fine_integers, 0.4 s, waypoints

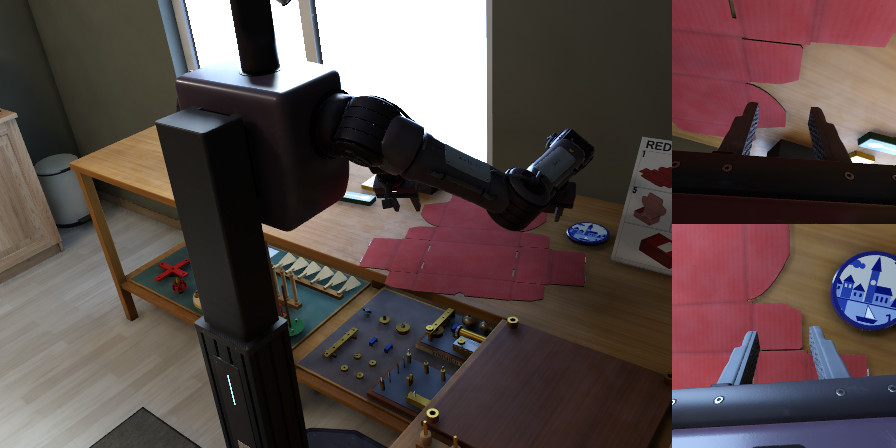R 656 -302 873, 39 27 -88, 41 -91 -10, 48. L 530 27 874, 48 7 -88, -31 94 -10, 48. Base. Camera -709 -894 1723, 63 60 -49, 64 -76 -12
65577,-30192,87304,-28155,-5683,-6622,4786,53034,2724,87442,-4541,25980,-252,4798,0,0,0

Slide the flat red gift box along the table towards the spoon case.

65694,-30353,87281,-28087,-5773,-6698,4786,53075,2420,87354,-4512,26050,-226,4798,5,-43,-2
